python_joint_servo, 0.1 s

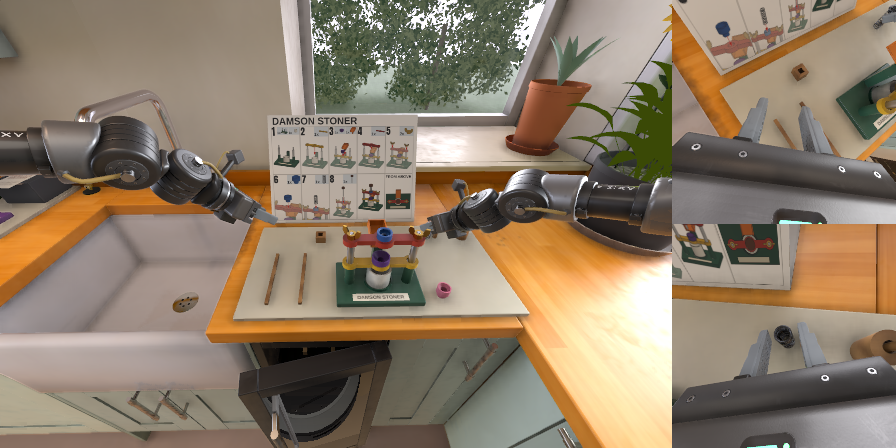R joints 105 44 -120 95 -32 -15 -61, 702 -289 59, 66 22 -72, 32 -95 1, 35. L joints 120 39 -120 108 -34 0 -62, 622 165 161, 48 -47 -74, -70 -72 0, 41. Torso joints 849. Base. Camera 136 -1 511, 79 -1 -62, -1 -100 0
right.servo_j([1.828, 0.764, -2.103, 1.660, -0.551, -0.254, -1.059])
right.gripper.move(0.035)
left.servo_j([2.090, 0.687, -2.099, 1.891, -0.598, -0.004, -1.084])
left.gripper.move(0.041)
torso.move(0.849)
base.move(0.000, 0.000, 0.000)

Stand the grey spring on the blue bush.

right.gripper.move(0.016)
